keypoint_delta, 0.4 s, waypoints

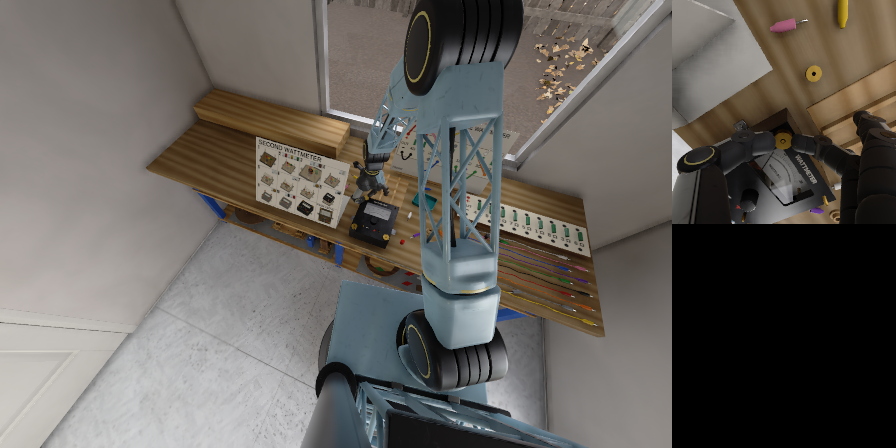R 137 827 605, -1 100 1, 83 0 56, 18, tips 0 -22 158, 30 98 175, 0 19 161, -30 94 177. Base. Camera 1662, 0 87 49, 100 0 0

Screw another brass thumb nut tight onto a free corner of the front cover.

R500497500493499496506499504t500495500i500500500m500505500r500501500 B500500500
